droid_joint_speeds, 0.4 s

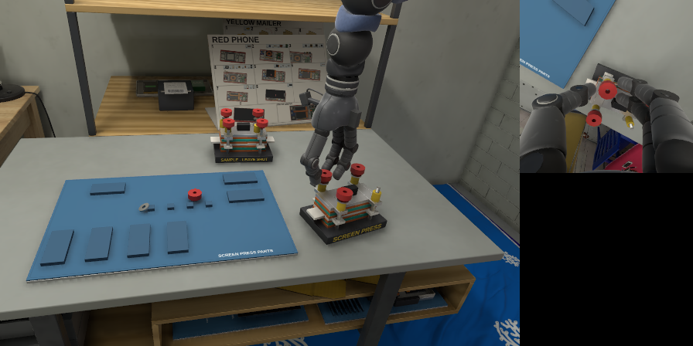R joints 123 43 -128 127 -65 10 -110, 612 -242 121, 1 0 -100, 14 -99 0, 35, tips 0 -29 176, 15 28 178, -15 28 178. Torso joints 634. Base. Camera 170 296 522, 66 -54 -52, -60 -80 7

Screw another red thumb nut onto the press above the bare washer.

[0.02, -0.01, -0.03, 0.01, 0.02, 0.01, -1.62, 0.77, 0.000, 0.000, 0.000, 0.000, 0.000, 0.000, 0.000, 0.000, 0.000, 0.002, 0.000, 0.000, 0.000]
